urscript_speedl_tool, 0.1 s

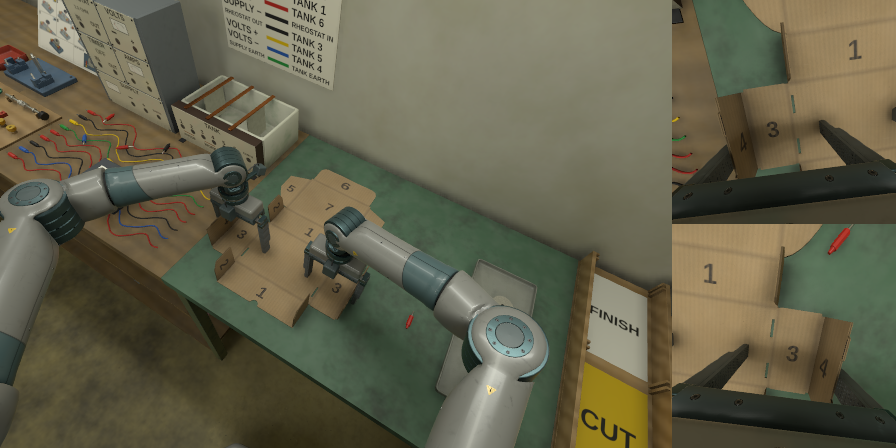R 69 813 412, -3 100 2, 87 3 -49, 128. L -172 812 547, 4 100 -2, 87 -4 -50, 128. Base. Camera 1687, 8 80 60, 100 -10 0

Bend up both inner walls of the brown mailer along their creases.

speedl(in_tool([0.001, -0.022, -0.090, 0.12, -0.03, -0.01]), a=5) # right
rq_move(0) # right
speedl(in_tool([0.002, 0.022, -0.090, -0.08, 0.01, 0.01]), a=5) # left
rq_move(0) # left
set_base([0.000, 0.000, 0.00])
